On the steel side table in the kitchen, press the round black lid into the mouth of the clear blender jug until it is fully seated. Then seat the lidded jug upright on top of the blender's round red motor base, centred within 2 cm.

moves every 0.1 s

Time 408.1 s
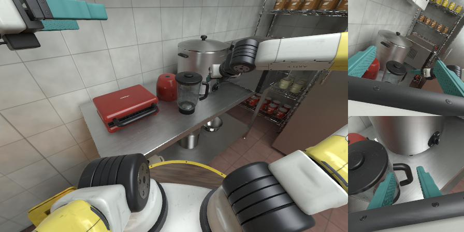C539 R549574414493563578600500509042e619517304 L454505344554507584583481448110e457519211

R502541501498505500500e500510521
R494532503498503499500e498509525
R494520503
R496509501499501500500
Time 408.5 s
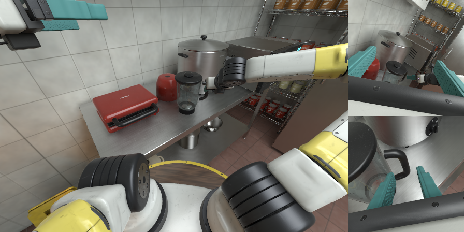C539 R547587415496564576600500505042e619521312 L454505344554507584583481448110e457519211

R499502499500501500500
hold
hold
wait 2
R499499500
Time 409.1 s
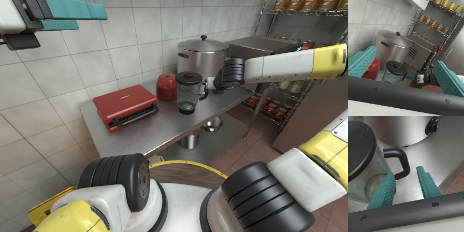C539 R547587415497564577600500504042e618521313 L454505344554507584583481448110e457520211

hold
R499499499
hold
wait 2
R499504505
